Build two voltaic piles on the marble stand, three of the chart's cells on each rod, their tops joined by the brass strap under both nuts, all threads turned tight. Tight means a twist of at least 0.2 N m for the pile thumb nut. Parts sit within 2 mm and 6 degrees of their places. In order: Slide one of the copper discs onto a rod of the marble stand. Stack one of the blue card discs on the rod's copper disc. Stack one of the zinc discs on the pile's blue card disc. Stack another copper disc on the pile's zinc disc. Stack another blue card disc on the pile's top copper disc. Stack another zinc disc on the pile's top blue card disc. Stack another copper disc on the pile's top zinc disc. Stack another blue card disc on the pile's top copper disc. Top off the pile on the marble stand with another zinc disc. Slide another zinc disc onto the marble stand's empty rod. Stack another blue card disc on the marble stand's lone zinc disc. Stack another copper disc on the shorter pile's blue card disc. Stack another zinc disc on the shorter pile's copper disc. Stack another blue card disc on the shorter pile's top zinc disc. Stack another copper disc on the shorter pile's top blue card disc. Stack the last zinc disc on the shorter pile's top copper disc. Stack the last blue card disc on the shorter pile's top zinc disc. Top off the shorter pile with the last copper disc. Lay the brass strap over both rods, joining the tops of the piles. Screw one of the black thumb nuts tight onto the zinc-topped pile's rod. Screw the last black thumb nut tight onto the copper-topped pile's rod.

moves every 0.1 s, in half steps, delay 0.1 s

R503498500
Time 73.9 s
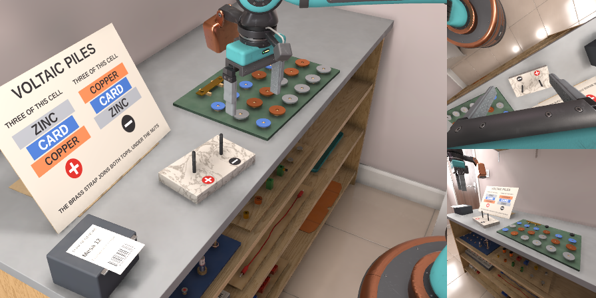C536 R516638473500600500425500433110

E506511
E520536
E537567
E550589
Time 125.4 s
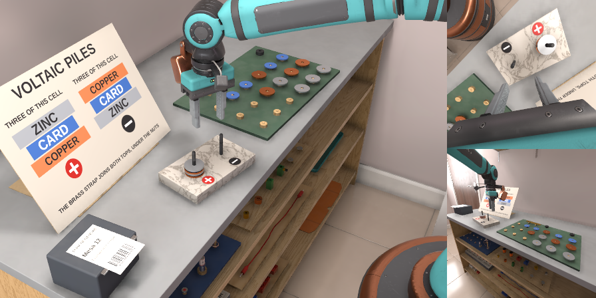C536 R494670508500600499417500445055

R574498652
R578498650
R582498648
R586498646
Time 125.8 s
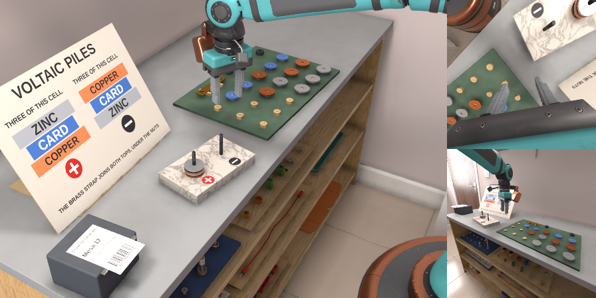C536 R507670536500600499417499445055

R590500643
R594500641
R592516633
R587544622
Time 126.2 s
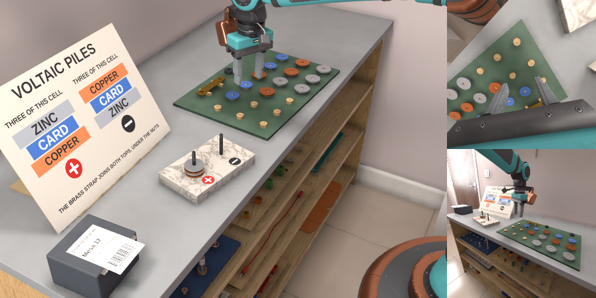C536 R521670560500600499417499445055

R570570594
R547580560
R525568528
hold
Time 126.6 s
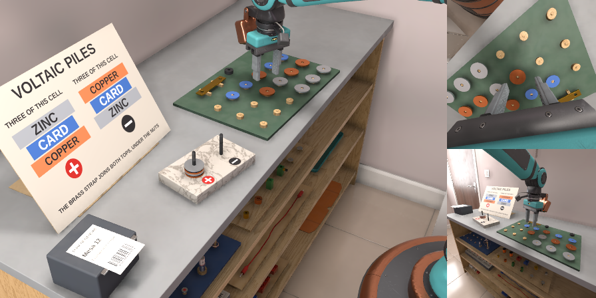C536 R531679574500600499417499445055

hold
R503502499
hold
hold
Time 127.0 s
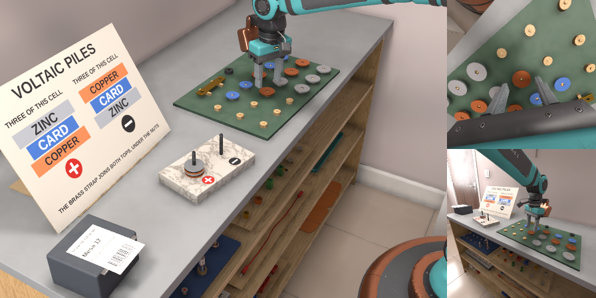C536 R532685575500600500417500445055

R501510498
R501522498
R501530498
R500528500
R500522500
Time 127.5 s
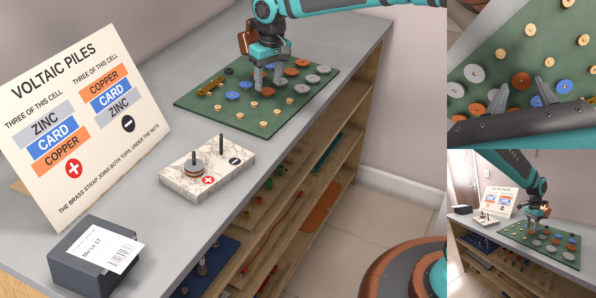C536 R532688575500600500417500445055

R500514500
R503508499
hold
hold
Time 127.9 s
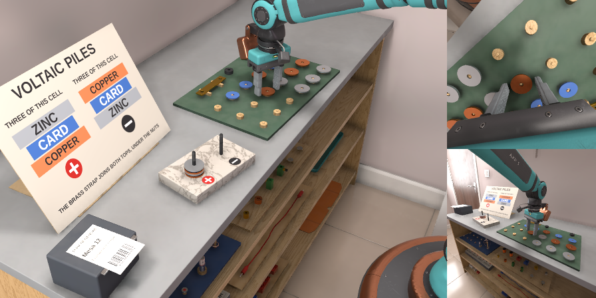C536 R532691575500600500417500445055

hold
R501498498500500500460
R501498498500500500460
R501498498500500500460
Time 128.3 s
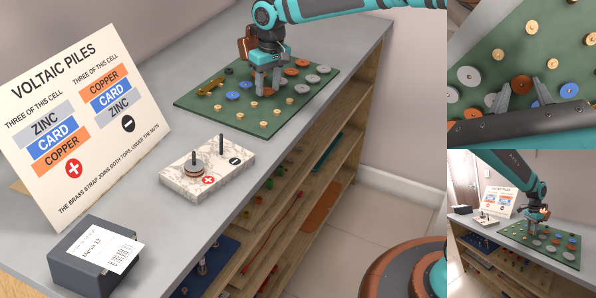C536 R532691575500600500417500445040

R500498500500500500490
R500494500500500500490
R501474498500500500490
R499448494
R491412477
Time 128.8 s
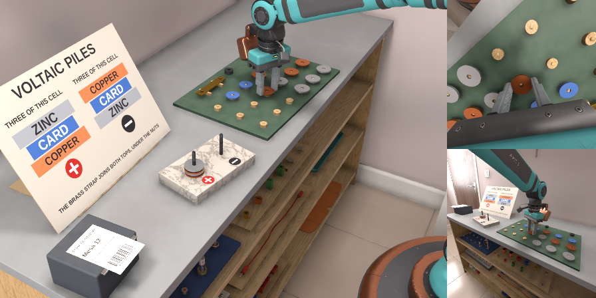C536 R532690575500600500417500445040

R479392455
R460404419
R446434390
R436466369
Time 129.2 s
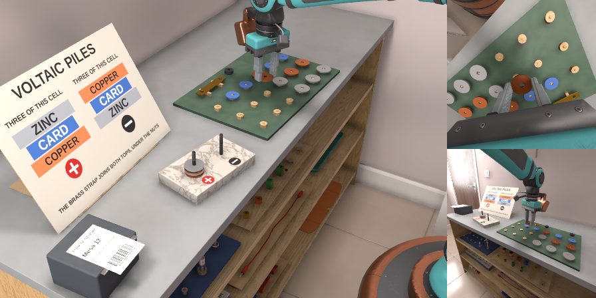C536 R528674567500600500417500445040

R433484359
R430494355
R430498355
R430498355
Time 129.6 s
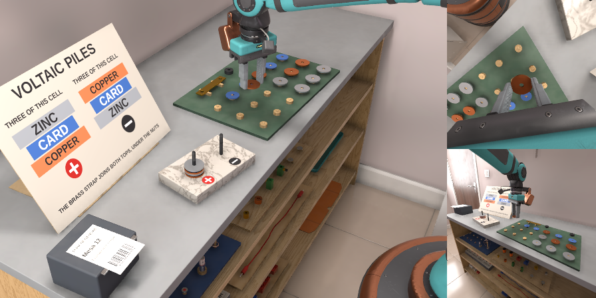C536 R516672544500600501417501445040

R430498355
R430498355
R429500357
R429500357
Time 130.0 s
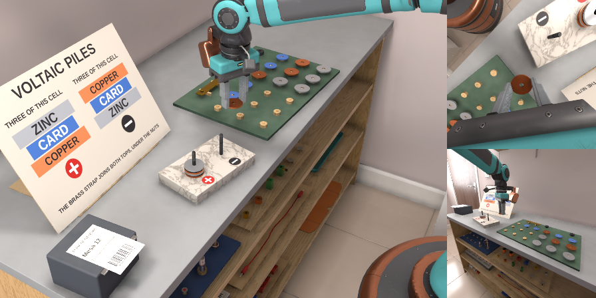C536 R505671521500600501417501445040

R429500357
R430498355
R433498359
R443500380
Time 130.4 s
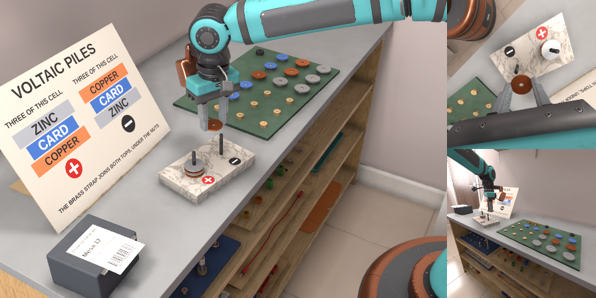C536 R494672500500600501417501445040

R455504408
R474504445
hold
hold
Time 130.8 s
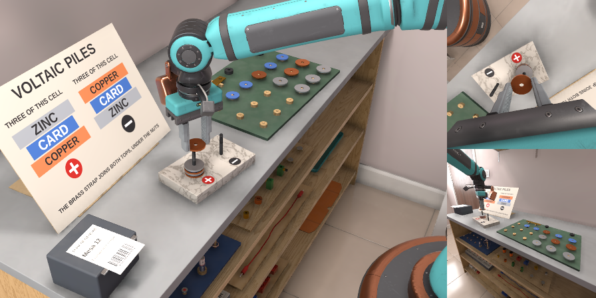C536 R485672483500600500417500445040

hold
hold
R503504499
R503514499
R503528499
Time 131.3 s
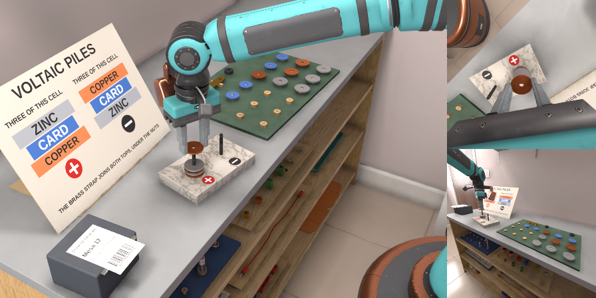C536 R485673482500600500417500445040

R503538499
R503540499
R503538499
R503528499
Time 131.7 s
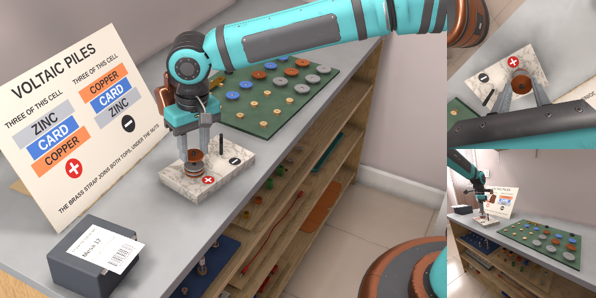C536 R485680482500600500417500445040

R502518501
R502516501
hold
hold
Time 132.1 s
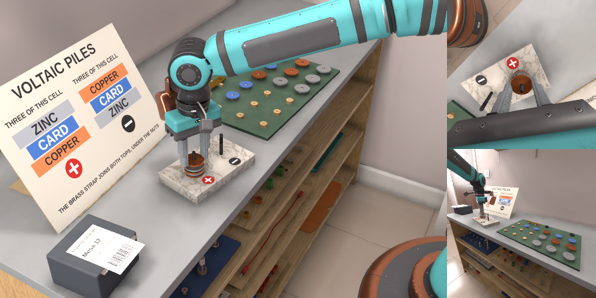C536 R485681482500600500417500445040

hold
R503504499
hold
hold
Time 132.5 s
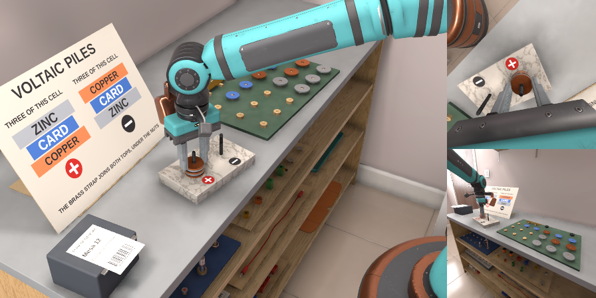C536 R485683483500600500417500445040

hold
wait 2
R503496499500500500518
R503494499
hold
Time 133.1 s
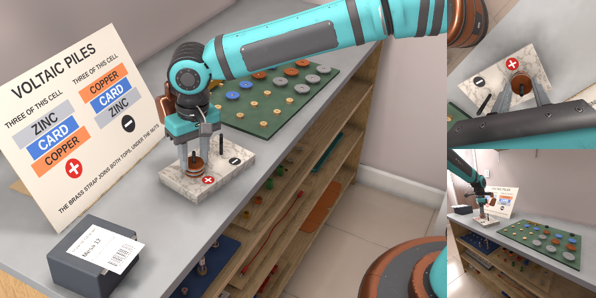C536 R485683482500600500417500445050

hold
R503484502
R503462507
R505442532
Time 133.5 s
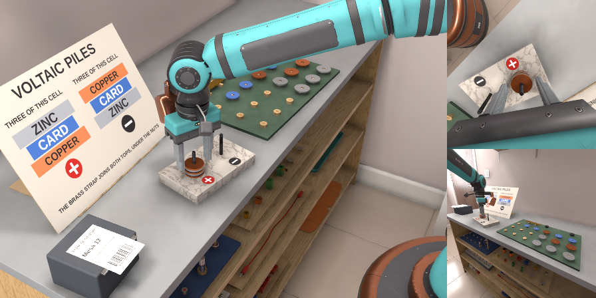C536 R485682483500600500417500445058

R509434570
R514444613
R520466640
R524482655500500500491
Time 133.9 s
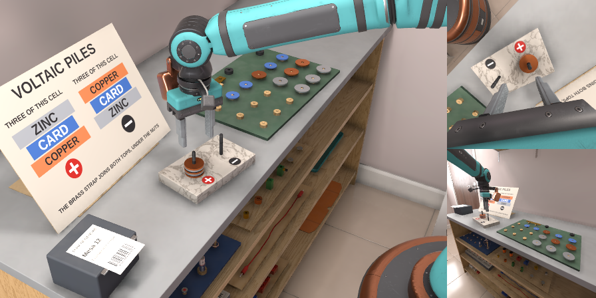C536 R486673495500600500417500445058

R529494659
R534496659
R539498658
R542498657
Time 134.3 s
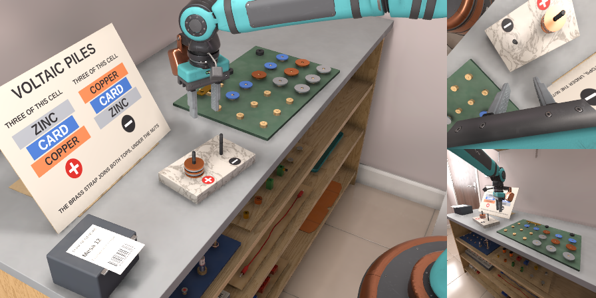C536 R491672520500600499417500445049

R547498656
R553500655
R557500653
R559514647
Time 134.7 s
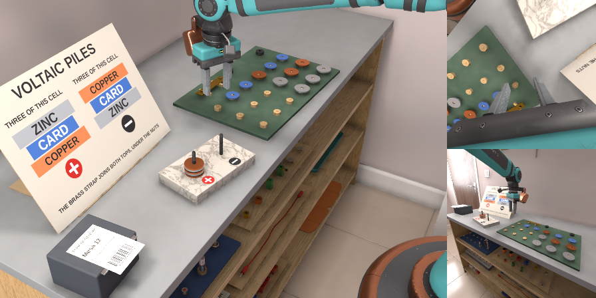C536 R499672549500600499417499445049

R558538637
R550560610
R535572571
R518560534
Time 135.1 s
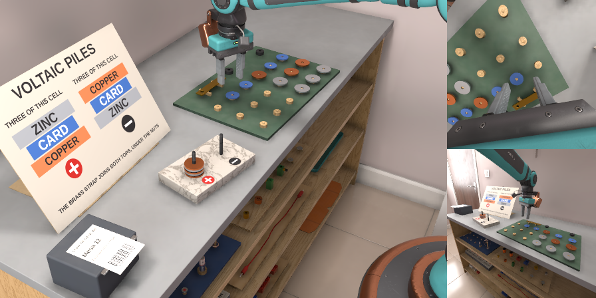C536 R507678567500600499417499445049

R509538511
hold
hold
hold
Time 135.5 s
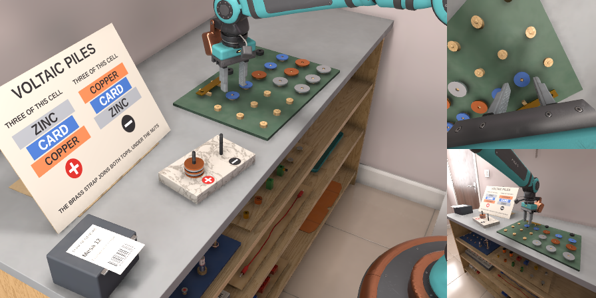C536 R508685570500600500417500445049

hold
hold
hold
R500498500
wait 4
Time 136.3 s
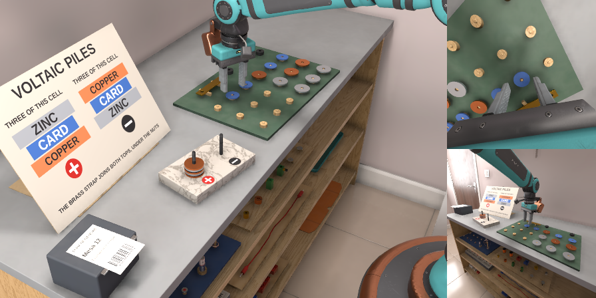C536 R508685570500600500417500445049

R501508498
R500520500
R500528500
R502528501
R503520499
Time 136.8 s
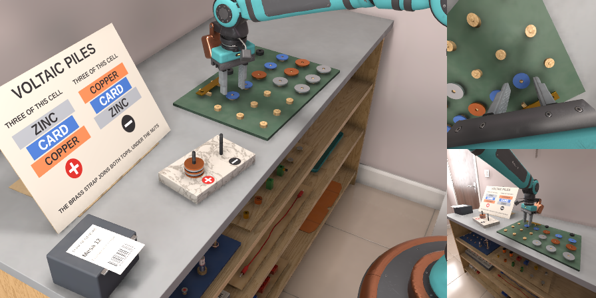C536 R508688570500600500417500445049

R503514499
hold
hold
hold
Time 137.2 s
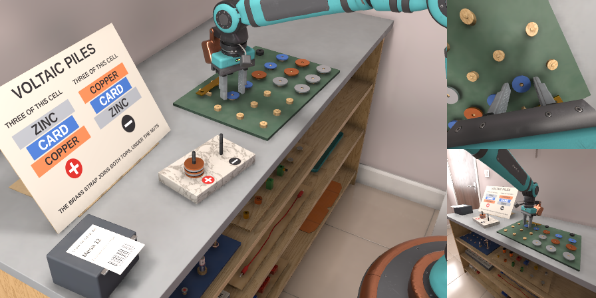C536 R508691570500600500417500445049

hold
R503498499502500501460
R503498499502500501460
R501496498500500500460
R500496500500500500490
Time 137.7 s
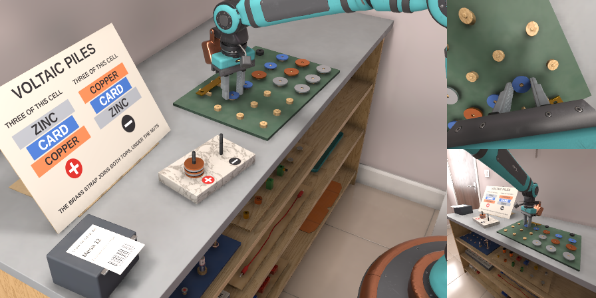C536 R508691570500600500417500445035

R501484498500500500490
R503464499500500500490
R499432487
R493400467
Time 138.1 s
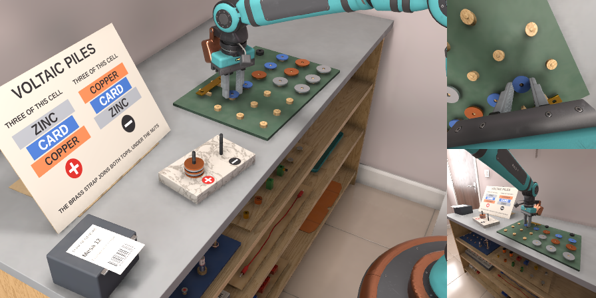C536 R508689570500600500417500445034

R485396432
R476416395
R469452366
R464478351
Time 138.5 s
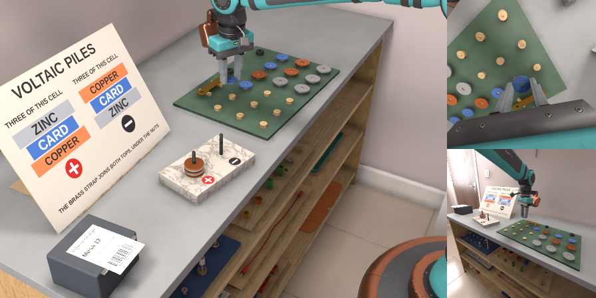C536 R505674561500600501417500445034

R462490348
R463496346
R461498345
R464498344
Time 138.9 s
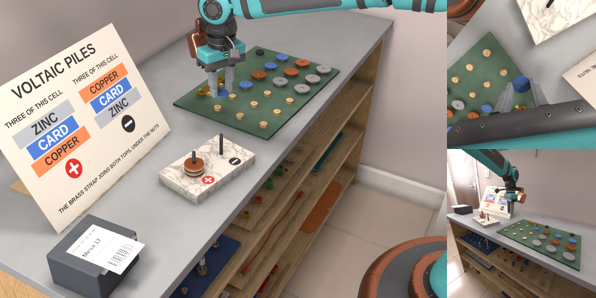C536 R499672537501600501417501445034

R463498346
R463498346
R461498345
R461498345
